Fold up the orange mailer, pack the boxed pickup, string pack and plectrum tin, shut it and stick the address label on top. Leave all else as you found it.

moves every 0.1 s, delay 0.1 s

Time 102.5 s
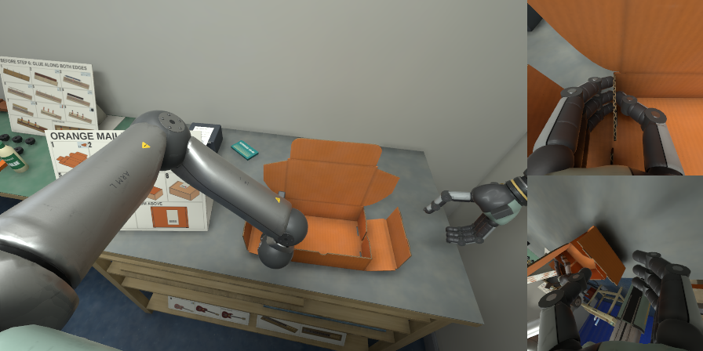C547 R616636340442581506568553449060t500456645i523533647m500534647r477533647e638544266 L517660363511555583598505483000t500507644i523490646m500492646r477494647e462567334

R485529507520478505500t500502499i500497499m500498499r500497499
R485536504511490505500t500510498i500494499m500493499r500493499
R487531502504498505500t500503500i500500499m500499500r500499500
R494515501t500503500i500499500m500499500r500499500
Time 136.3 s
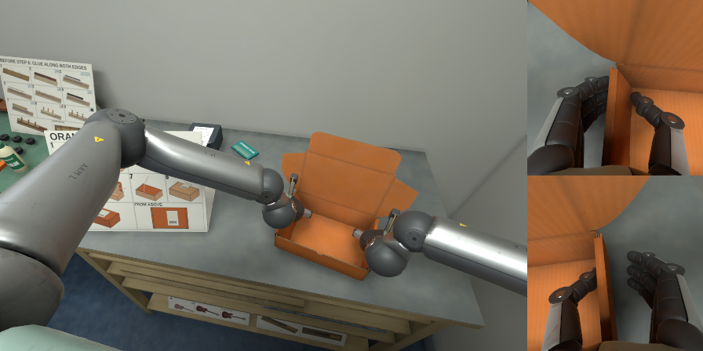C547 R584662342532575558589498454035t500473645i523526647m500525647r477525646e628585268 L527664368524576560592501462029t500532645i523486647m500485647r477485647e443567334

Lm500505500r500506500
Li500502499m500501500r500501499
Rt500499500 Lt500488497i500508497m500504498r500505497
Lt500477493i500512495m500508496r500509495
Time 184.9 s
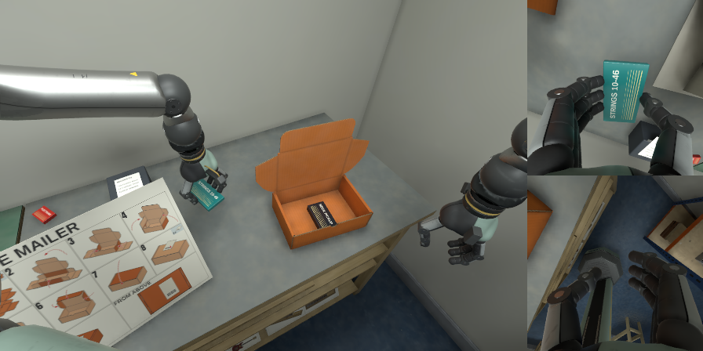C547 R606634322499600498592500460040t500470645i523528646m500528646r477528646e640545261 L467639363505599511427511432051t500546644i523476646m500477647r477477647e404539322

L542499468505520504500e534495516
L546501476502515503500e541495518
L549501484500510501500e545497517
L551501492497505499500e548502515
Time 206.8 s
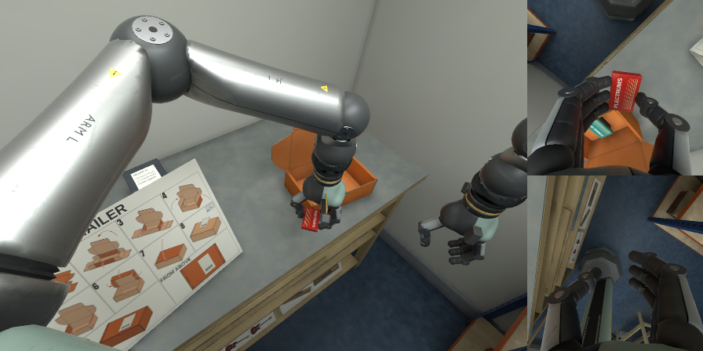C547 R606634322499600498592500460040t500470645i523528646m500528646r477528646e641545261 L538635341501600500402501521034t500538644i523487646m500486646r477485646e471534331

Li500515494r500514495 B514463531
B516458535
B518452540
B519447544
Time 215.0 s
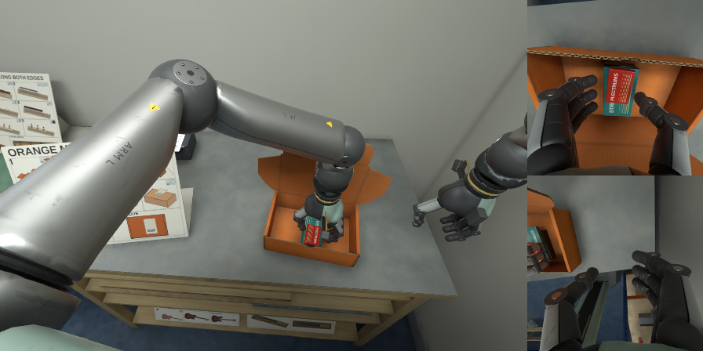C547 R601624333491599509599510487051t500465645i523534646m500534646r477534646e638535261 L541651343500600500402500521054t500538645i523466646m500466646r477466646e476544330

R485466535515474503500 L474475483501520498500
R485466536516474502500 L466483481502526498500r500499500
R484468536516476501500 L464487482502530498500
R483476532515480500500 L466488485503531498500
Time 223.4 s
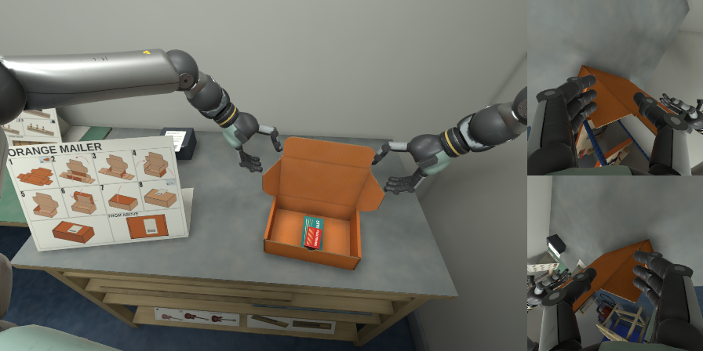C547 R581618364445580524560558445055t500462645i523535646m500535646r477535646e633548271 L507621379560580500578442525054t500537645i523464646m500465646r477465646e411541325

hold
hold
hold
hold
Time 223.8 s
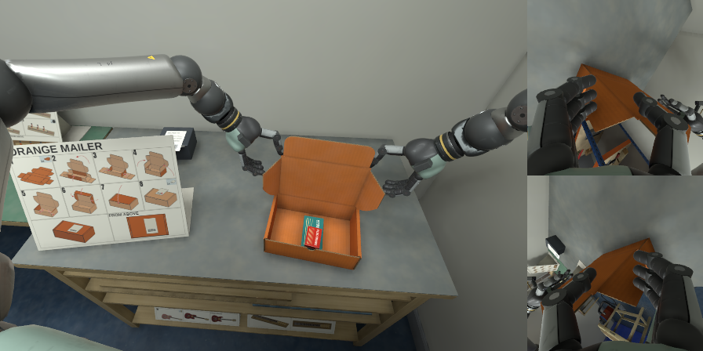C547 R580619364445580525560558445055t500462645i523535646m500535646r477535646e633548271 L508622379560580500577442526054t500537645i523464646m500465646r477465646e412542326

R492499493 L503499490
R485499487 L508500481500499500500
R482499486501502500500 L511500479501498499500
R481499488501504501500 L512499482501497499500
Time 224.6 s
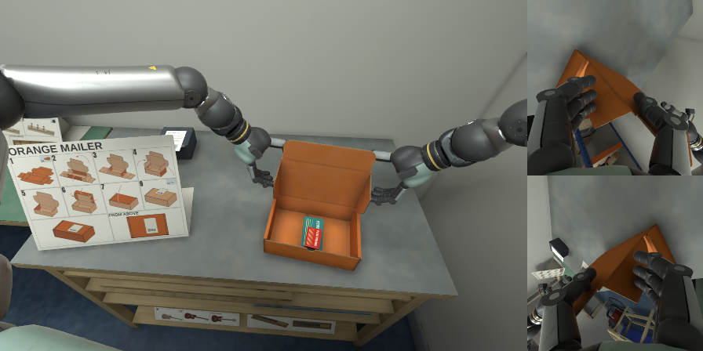C547 R571620359446579529551558436055t500462645i523535646m500535646r477537646e636551268 L515623370561579504573442537054t500537645i523464646m500465646r477464646e410543326

R491504489505503500500 L502504487504496498500
R492504483512496497500r500497501 L500505482512504499500r500502500
R492506480516494495500 L499507479516506499500
R493509479517494494500 L498509478518506498500
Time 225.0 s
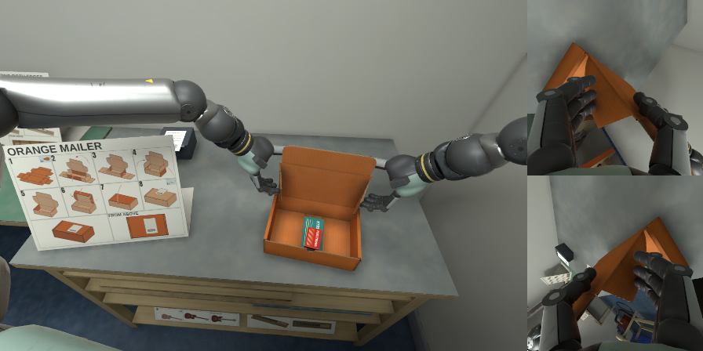C547 R567622355448577536548562437055t500462645i523535646m500535646r477536646e639554262 L516625365562578511569439539054t500537645i523464646m500465646r477464646e407545324

R493511480517495494500 L498512478518505498500t500501500
R493514480517496495500 L498514479518505498500
R494516481517496495500r500499500 L498517480519505498500
R495518483517496494500 L498519482519504499500
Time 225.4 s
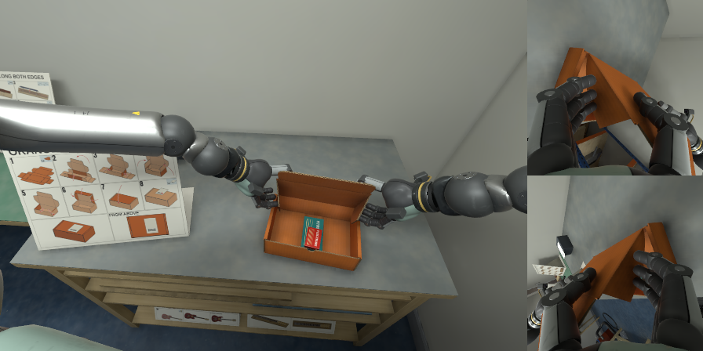C547 R565627347451571551558570459055t500462645i523535646m500535646r477535647e645559251 L516629357566571526570430515055t500537645i523464646m500465646r477465646e400550320

R496521484517496494500 L498522483518504499500e494522494
R497521486516496494500 L497523485517504499500t500499500r500501501
R498513491510498496500 L497515491511502500500
R499504496r500500499 L498506497504501500500
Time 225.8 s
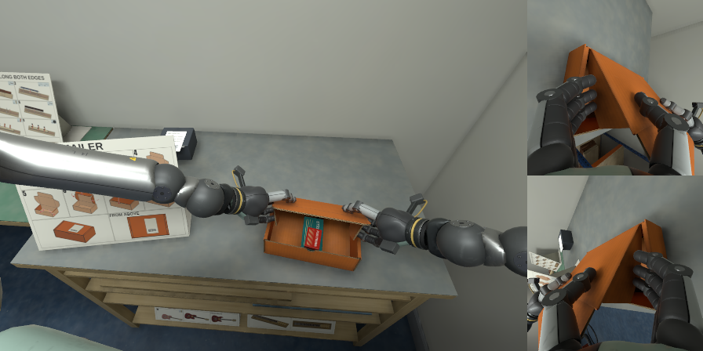C547 R563636341454561565567572480055t500462645i523535646m500535646r477535647e646566242 L515638350569561540569428491055t500538645i523464646m500465646r477464646e396560317

hold
Lt500498500
hold
R501497500t500498500i500503500m500503500r500501500 Lt500497500
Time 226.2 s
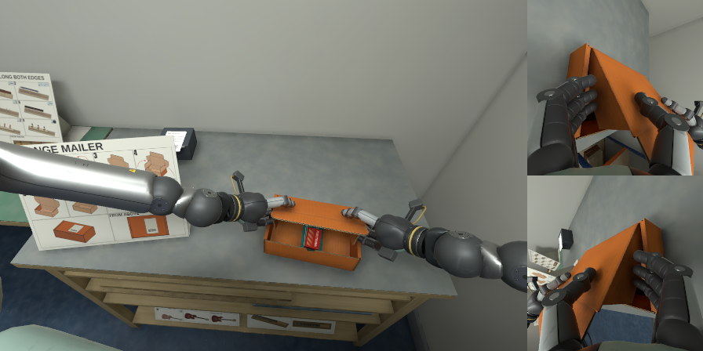C547 R563637340454559566568572483055t500462645i523535646m500535646r477536646e646567241 L514639350569560541569428488056t500539645i523464646m500465646r477464647e395562316

R509485501t500495500i500506500m500506500r500505500
R517472504499501501500t500492500i500509500m500509500r500509500
R519464506492507502500t500489500i500511500m500511500r500513500 Lt500496500r500501499
R517461507484513503500t500488500i500512500m500512500r500512500
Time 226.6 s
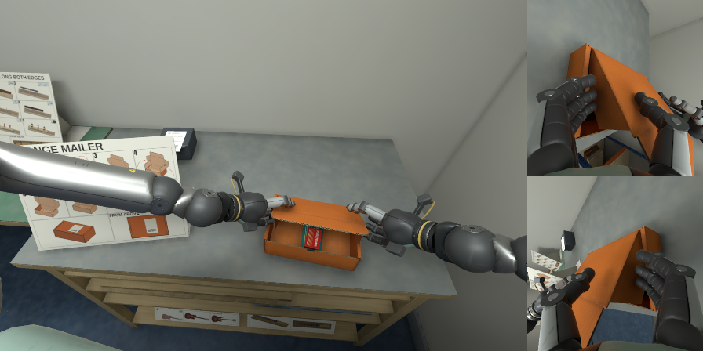C547 R567631341454559566567572482063t500459645i523540646m500540646r477541646e648564238 L514639350569560541569428488056t500538645i523464646m500465646r477464647e395562316

R511459507480518504500t500487500i500512500m500512500r500511500e497471523
R503457507477522505500t500488500i500511500m500511500r500509500
R491460505477524504500 Lr500502500
R479465504478525502500 Lt500496500
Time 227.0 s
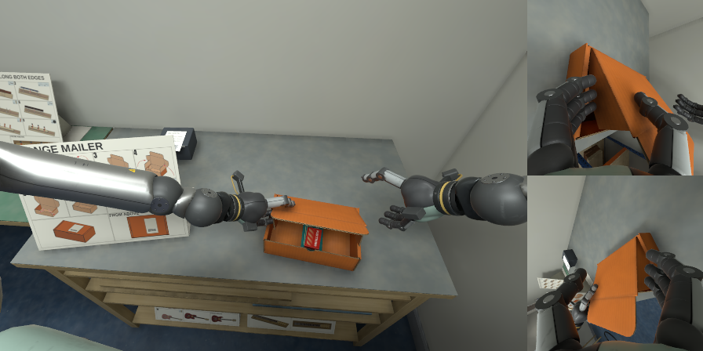C547 R572613344465574558553566447091t500446645i523554647m500554647r477555647e646552246 L514639350569559541569428488055t500538645i523464646m500465646r477464646e395562316

R468474506479526500500
R460486507480526499500e450462569
R456495509481527498500e437454565 Lr500503500
R456500510483528497500e429453555
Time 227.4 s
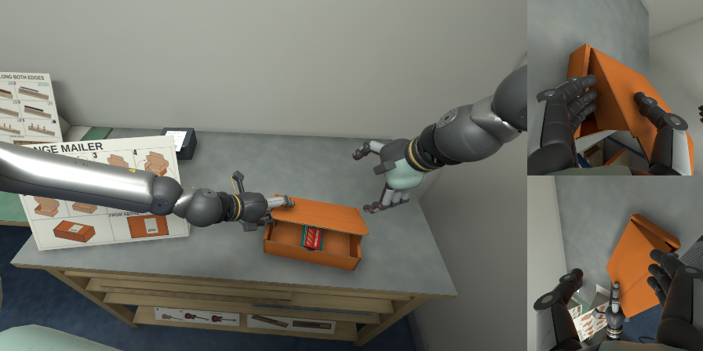C547 R560603346482589541524545414098t500441645i523557647m500557647r477558647e631537273 L514639350569560541569428488055t500537645i523464646m500465646r477464646e395562316

R458502508486528496500e424457544
R462503504488526495500e426465532 L499498501t500498499i500501500m500501500r500501500
R473511493491517497500e448478518 L494489513t500499499i500505500m500505500r500500501
R485519483494509499500e476493508 L492480526500501501500
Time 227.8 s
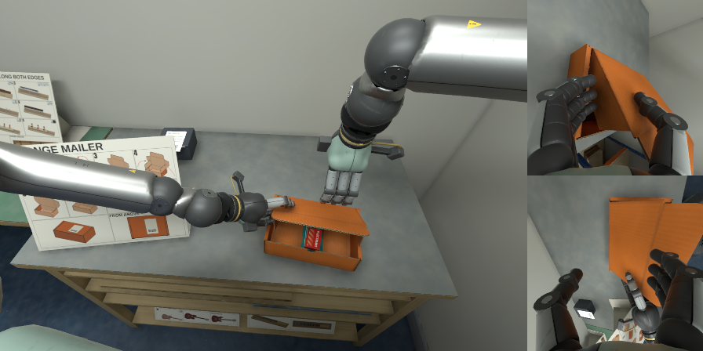C547 R543605349501597523487523404099t500441645i523558647m500557647r477558647e601518292 L514639350569560541569428489055t500537645i523464646m500465646r477464646e396561316

R496520481497503500500e494505505 L501481531497504507500m500505500
R500519484e500509504 L514488532493508514500i500504500m500504500r500500499
R500519487499500501500m500501500 L524494534489512520500t500491499i500504500m500504500r500506499
R499518488 L528498533487514524500t500499500i500501500m500501500r500502499
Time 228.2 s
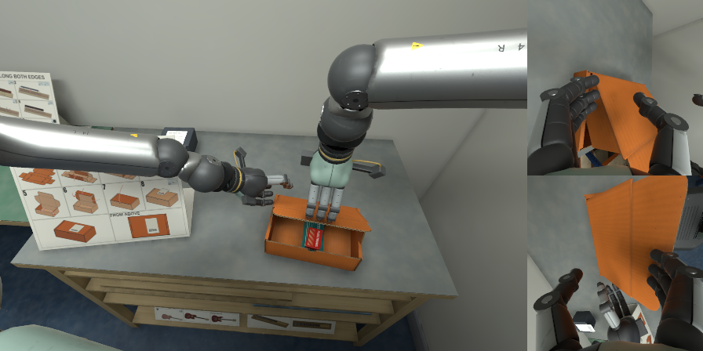C547 R538613343504598517479518404099t500441645i523558647m500557647r477557647e595518294 L515633363565568534575435487048t500537644i523469646m500470646r477464647e401552321

R498516489r500501500 L528498529487513523500t500497500i500501500m500501500r500505500
R498515488 L527499525488512521500t500499501r500501500
R498515488500500500500 L527504514492509516500t500490498i500505499m500505499r500505499
R498517488499500500500m500501500 L531509502496505509500t500499500i500501500m500500501r500501500
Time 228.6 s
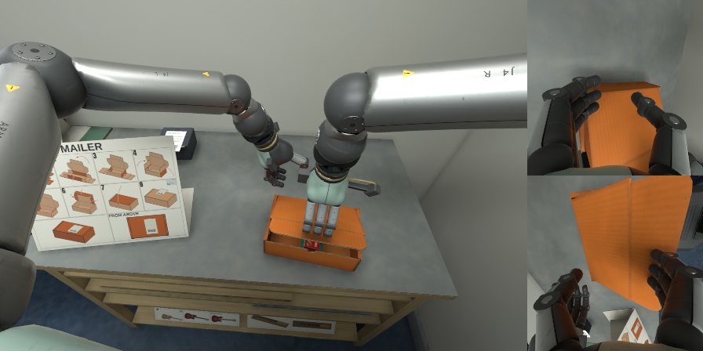C547 R537620338503599516479516404099t500441645i523558647m500558647r477558647e595522295 L525634376543590506589459480043t500533644i523471646m500472646r477469646e434541333

R498519489 L531516494498502504500m500499500
R497519490 L530519490t500493499i500503500m500503500r500504500
R498519492500499500500 L521514491t500500501i500499501m500499500r500502501
R498520493499499500500m500502500 L509506495501500500500
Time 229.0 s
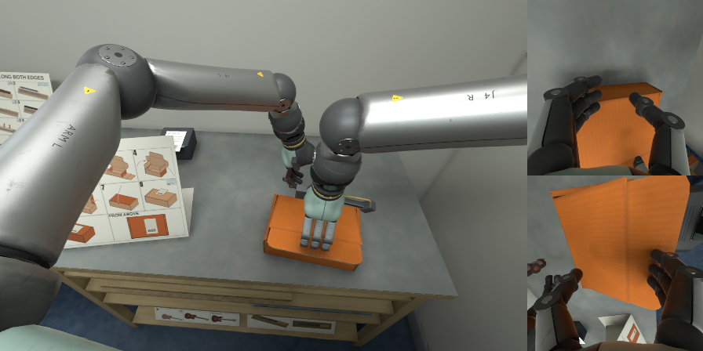C547 R536629334503599515479515404099t500441645i523558647m500557647r477558647e595527297 L539640375535594500591466478038t500530644i523473646m500473646r477471646e455544334

R498520493r500501500
R498519493e499519505 Li500499500
R499515495500500500500
L500499499
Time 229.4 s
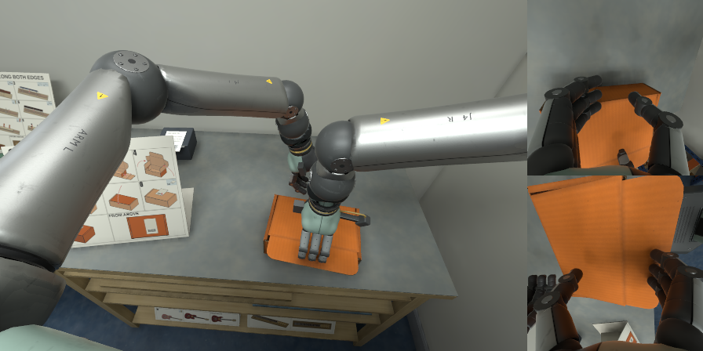C547 R535638331503599514479514403100t500441645i523558647m500558647r477558647e594533299 L541642374535594501591466477039t500529645i523472647m500473647r477472647e457545334

hold
R500499498
hold
Rm500500499 L500503498
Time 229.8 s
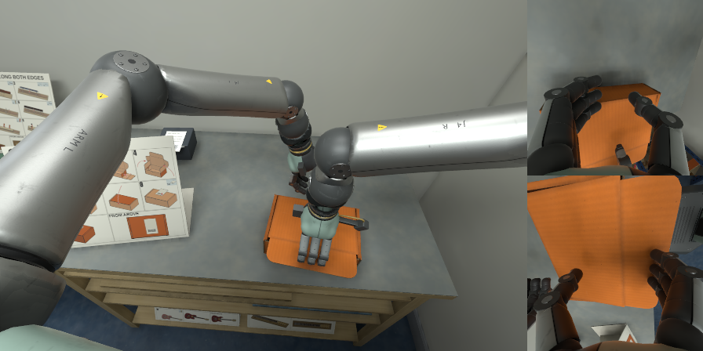C547 R535640331503599513479514403100t500441645i523558647m500559647r477558647e594535300 L541642374535594501591466477039t500529645i523472647m500472647r477472647e457545334

L501509498
R500504498503500500500m500499500 L501512498
R500512496506500499500 L500510498
R501515495510501498500r500499500 L500506499
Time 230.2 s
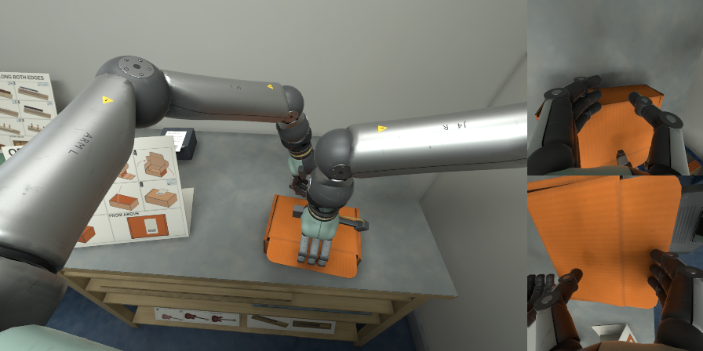C547 R535640331503599515479516403100t500441645i523558647m500559646r477559647e595535300 L542646374535594501591466477039t500529645i523472647m500472647r477472647e458547334

R500511495514500497500 L500502499
R500507496516500496500
R500507497516500496500
R500509499517500496500
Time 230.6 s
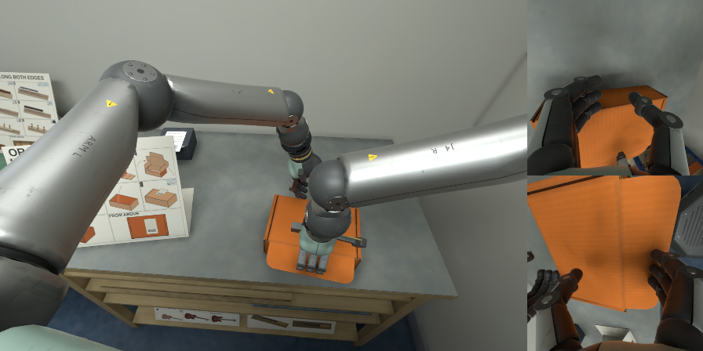C547 R535645330507594533480534408100t500441645i523558646m500559646r477559646e592538301 L542647374535594501591466477039t500529645i523472647m500472647r477472647e458548334

R501511501518500496500r500498500 Lr500500499
R501509501514500497500e477508507
Rr500499501e488503503
R499500495504500499500
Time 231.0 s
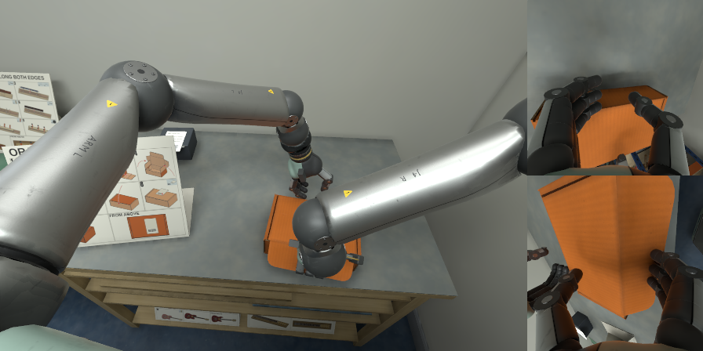C547 R536648330511584552482554418100t500441645i523558646m500558646r477557646e583542305 L542648374535594501591466477039t500529645i523472647m500472647r477472646e459548334

R497499487i500501501e484498503 L500499499
R496498481503500499500e471493504
R495497479504500499500e465487503 L499499499
R497503485503500499500i500499500r500501500e471495502
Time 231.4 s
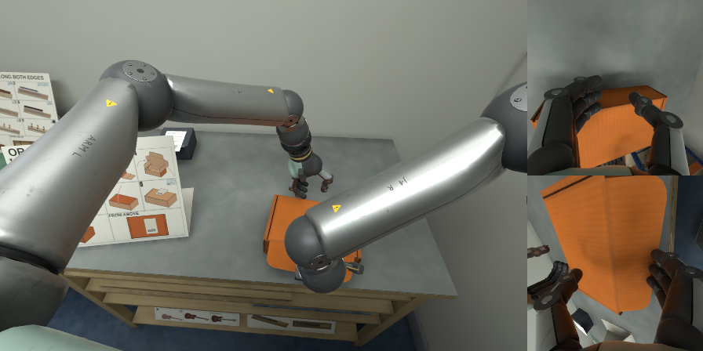C547 R534648325512582555482557420100t500441645i523559647m500558647r477557647e575539305 L542647374535594501591466477039t500529645i523472647m500472647r477472646e458548334

R499511495503500499500
R502513505
R504507512499501500500t500499500i500501499m500501500r500502499
R505498514494501501500t500496500i500504499m500504500r500505499
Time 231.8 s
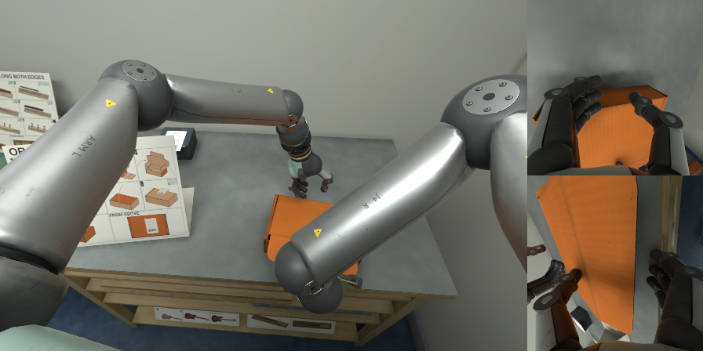C547 R534651323512580559483560422100t500440645i523558647m500558647r477557647e568540307 L542647374535594501591466477039t500529645i523472647m500472647r477472646e459548334

R504489513488500502500t500491500i500508500m500507500r500508500
R503484512486500503500i500509500m500509500r500509500
R503483512486500503500t500493500
R503484513487500503500t500497500
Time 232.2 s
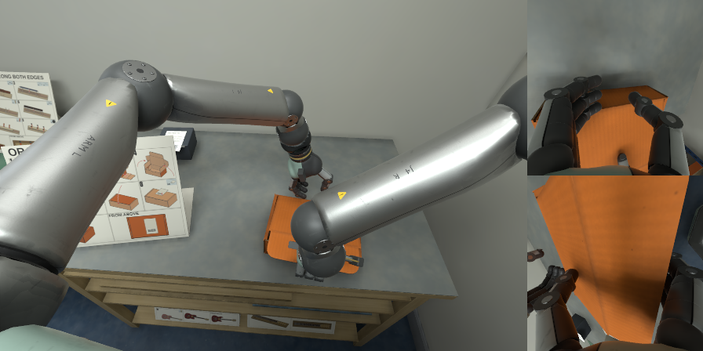C547 R536648329511588547481548414114t500433645i523565647m500565647r477565647e581535304 L542647374535594501591466477039t500529645i523472647m500472647r477472646e458548334

R503485515488500503500i500501500r500501500
R503487518489500503500 Lr500500501
R504490519490500503500 Lr500499501
R505493521491501502500t500502501e504497498
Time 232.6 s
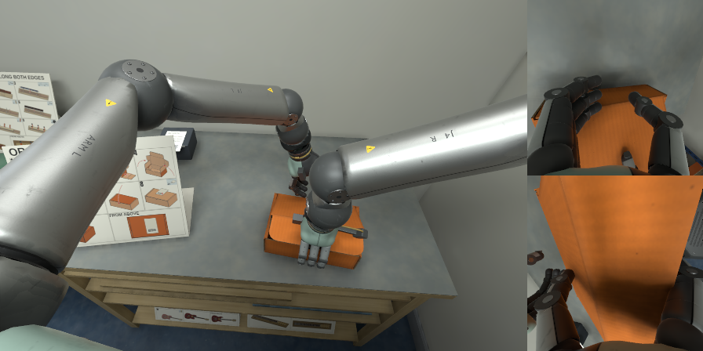C547 R537641335507595530480531407123t500428644i523569646m500569646r477569646e590530301 L542647375535594501591466477039t500529645i523472647m500472647r477472646e458548335

R505497521492501501500t500504502m500498501e498500501
R505500520494501501500i500499501r500498501e497504502
R504502517t500505502
R504502516498501500500t500505501r500498501
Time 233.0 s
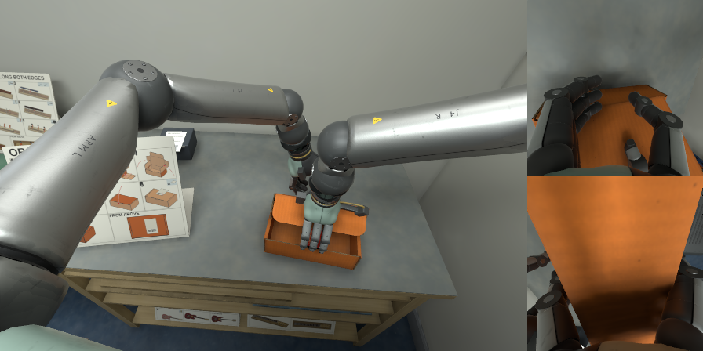C547 R538639343504598520479521404123t500428644i523569646m500569646r477569646e591529300 L542647375535594501591466477039t500529645i523472647m500472647r477473646e459548334

R504501515498500500500i500498501r500498501 Lr500498501
R503501511 Lr500498501
Rt500499500i500499501r500499501 Lr500498501
R499499492502501499500t500495500i500503500m500503500r500503500
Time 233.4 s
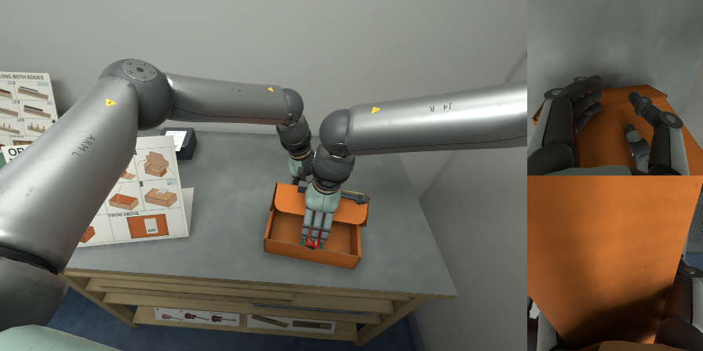C547 R540639349503598518480518404117t500433646i523568647m500568647r477568647e590530300 L542647375535594501591466477039t500529645i523472647m500472647r477473646e459548334

R496495477505501498500t500494500i500504500m500504500r500504500 Lr500497501
R494490469507500498500t500494499m500504500r500504500
R493486468507500498500i500502500 Lr500499500
R494482471507500498500i500500499e498484496
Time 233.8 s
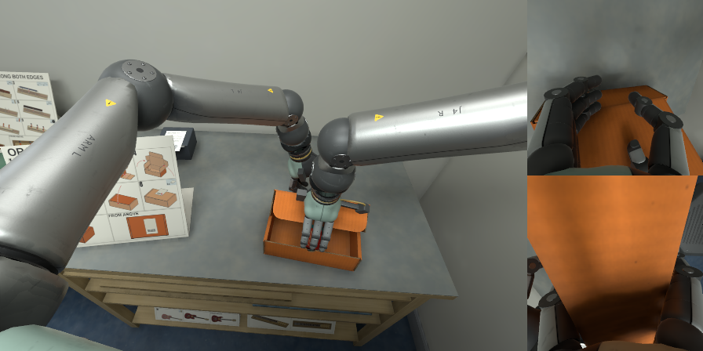C547 R538637341505597524480525405126t500427645i523572647m500572647r477572647e591527298 L542647373535594501591466477039t500529645i523472647m500472647r477471647e458548334

R494479474506500499500t500501500i500501500e496482495
R496474482501500500500i500497500m500496500r500497500 Lr500501499
R498470491495500501500i500493500m500493500r500493500
R500467498492500501500i500490500m500490500r500490500
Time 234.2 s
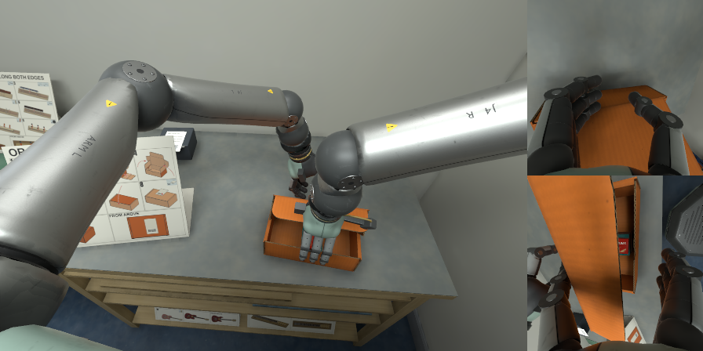C547 R536628331506595531480532407126t500426645i523573647m500572647r477572647e591519296 L542648374535594501591466477039t500529645i523472647m500472647r477471647e458548334

R500466500490500502500i500489499m500490499r500490499
R500474500492500502500i500490500m500489500r500490499
R500489499i500489500m500489500r500490500
Ri500489500m500489500r500489500
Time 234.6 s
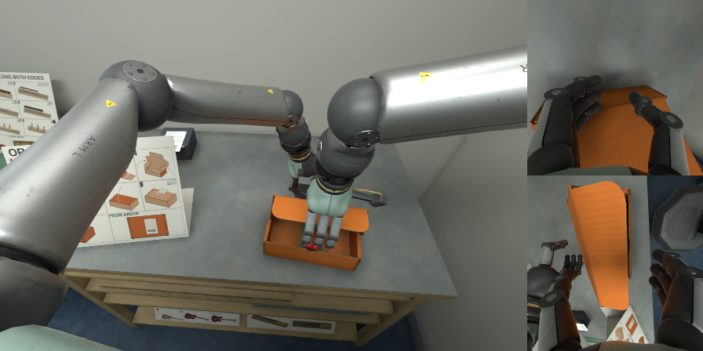C547 R536615330504598519479520404114t500427645i523559646m500559647r477559647e595513291 L542648374535594501591466477039t500529645i523472647m500472647r477472646e458548334

Ri500489500m500489500r500489500
Rt500502500i500500501m500501500r500501500
Rt500513502i500497500m500497500r500498500
R500500499t500505500r500498500
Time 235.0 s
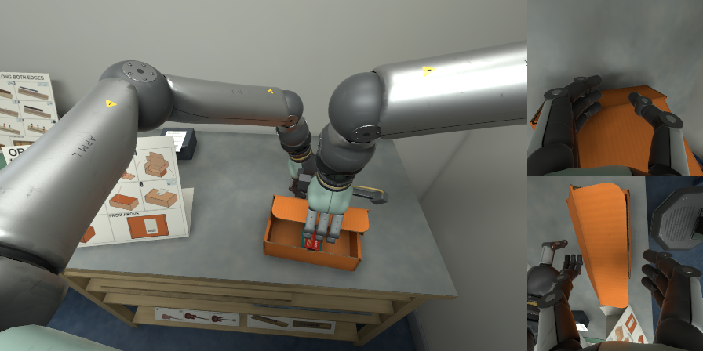C547 R536614330504598519479519404103t500427645i523548647m500548647r477549647e595513291 L542648374535594501591466477039t500529645i523472647m500472647r477472646e458548334

R501500499t500506500m500495500
Rt500505499i500495500m500495500r500495500 L500499499
R500500499t500509499r500495500
Rt500511499m500498500 L500499498
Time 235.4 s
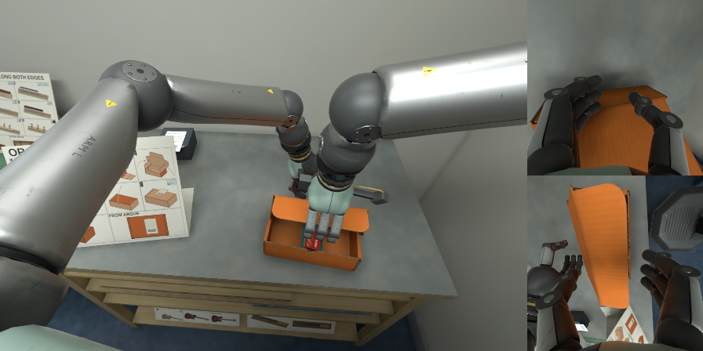C547 R536614330504598519479519404092t500436646i523546647m500545647r477547647e595513291 L542647374535594501591466477039t500529645i523472647m500472647r477472646e458548334

Rt500512499
Rt500512500 L500499499
Rt500507500
Rt500506500
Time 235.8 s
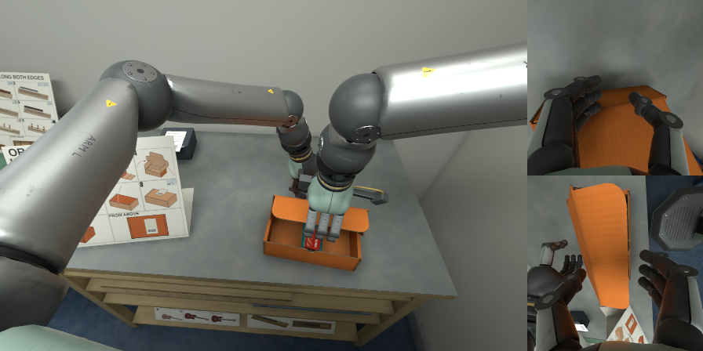C547 R536615331504598519479519404077t500448645i523543647m500543647r477543647e595513291 L542647374535594501591466477039t500529645i523472647m500472647r477472646e458548334

Rt500501500
R500495501t500510500i500494500m500494500r500494500 L499499498
R501483507499499500500t500501500i500499500m500499500r500499500 L498499497500499500500
R502478514497499500500t500501500i500501500m500501500r500501500e497489495
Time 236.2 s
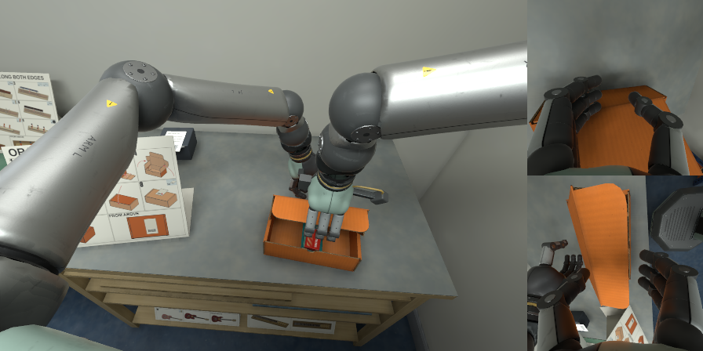C547 R536614331504598519479519404071t500453645i523542647m500542647r477542647e595513291 L542648374535594501591466477039t500529645i523472647m500472647r477472646e458548334

R504490521496499501500t500499500 L498499498
R505505523497500501500
R503514515
R501516505500500500500 Lr500500501
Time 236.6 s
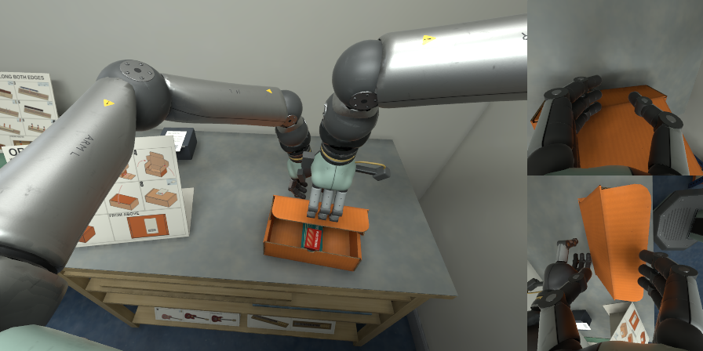C547 R538610339503599514480514403070t500455645i523543647m500543647r477543647e594512291 L541647373535594501592466478039t500529645i523472647m500472647r477472646e458548335

R499513495
R498510490
R498510490
R498510490
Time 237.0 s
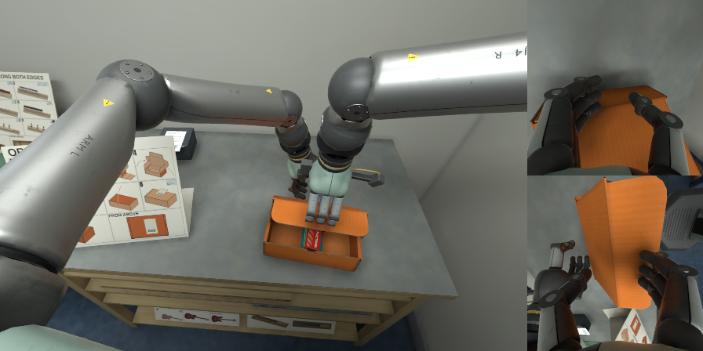C547 R537616339503599514480514403070t500455645i523543647m500543647r477543647e593515293 L541647373535594501592466478039t500529645i523472647m500472647r477472647e457548334

R498511490 Lr500500499
R499513493499500500500
R500520498498500500500
R501526503498500500500
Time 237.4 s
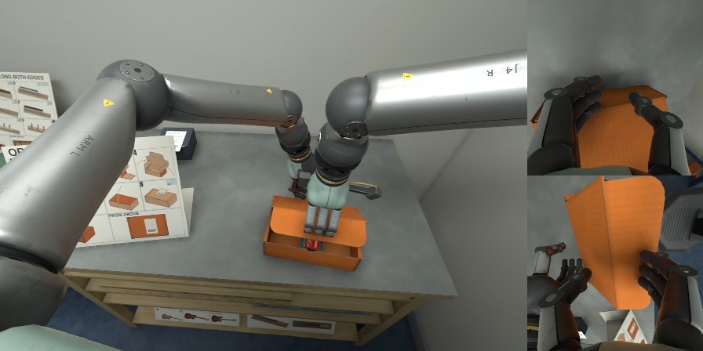C547 R537621336503599513480513403070t500455645i523543647m500543647r477543647e593518294 L541647373535594501592466478039t500529645i523472647m500472647r477472646e458548334

R502526509498500500500
R503522513498500501500m500499500e493515508
R504518516498500501500i500499500r500498500 Lr500500501
R503514516499500500500r500496500
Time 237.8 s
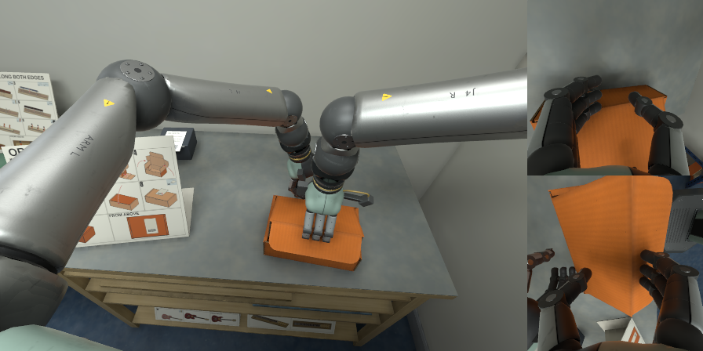C547 R538632339502600509480509402073t500455645i523545647m500545647r477546647e591525298 L541647374535594501592466478039t500529645i523472647m500472647r477472646e458548334

R501512507502500500500i500495500m500494500r500493500
R499509499506501499500i500492500m500491500r500490500
R498509495510501499500i500490500m500489500r500488500
R498508494511500499500i500490500m500489500r500487500 L500502495499499500500
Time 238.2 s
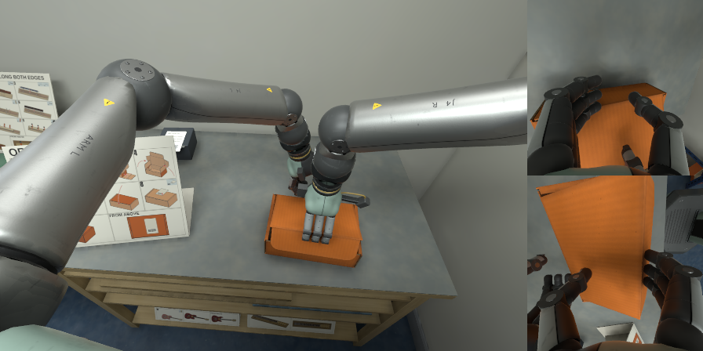C547 R538638341502600509481509402076t500455645i523548646m500549646r477550646e590529300 L541647375535594502591466478039t500529645i523472647m500472647r477472647e458548335

R498509496508501499500i500490500m500489500r500487500
R498509497505501499500m500490500
R498507497502501500500i500492500m500491500r500489500 Lr500501500
R498504497499501501500m500492500r500490500
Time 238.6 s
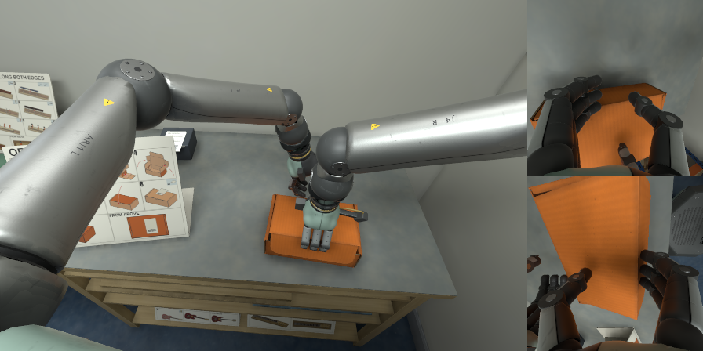C547 R538642338504598518481519404071t500455645i523543647m500544646r477544646e591531300 L541647375535594502592466478039t500529645i523472647m500472647r477472647e458548335

R498503494497501501500
R497504492495501501500i500497500
R497505492494500502500m500497500r500495500
R498505493493500502500i500502500m500499500r500497500
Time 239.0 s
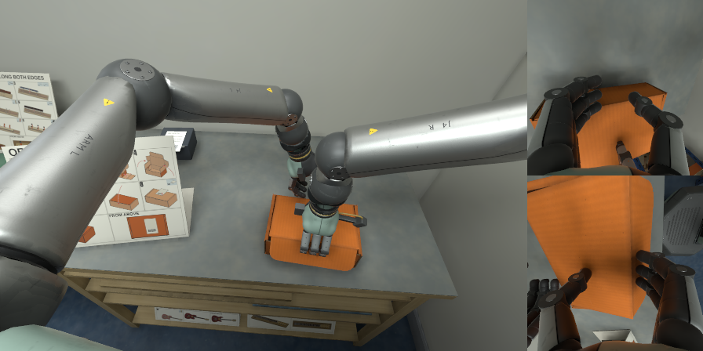C547 R537645335503599513480513403065t500455645i523538647m500538646r477538647e591533301 L541647374535594501592467478039t500529645i523472647m500472647r477472647e458548334

R499507493494500501500i500504500m500501500r500499500
R499508494495500501500i500505500m500505500r500503500
R499505495t500502500m500506500r500506500
Rt500503500r500506500
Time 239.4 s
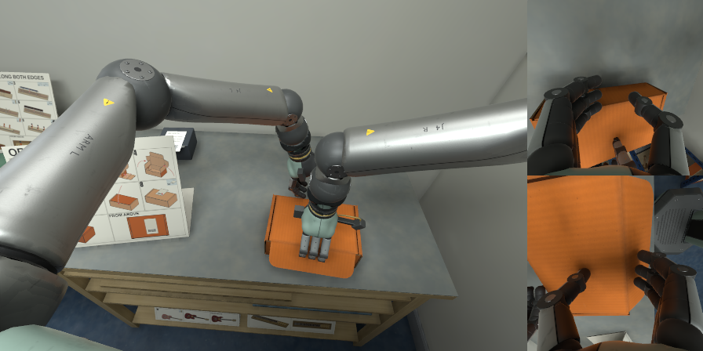C547 R536647333501600505480505402067t500453645i523541647m500538646r477536646e591535301 L541647374535594501592466479039t500529645i523472647m500472647r477473646e458548334

R500504497t500504500r500505500
Rt500505500 Lr500499500
Rt500506500
Rt500506501
R500500497t500503501i500503500m500503500r500503500 Lr500499501
R500490497t500501501i500505500m500505500r500505500
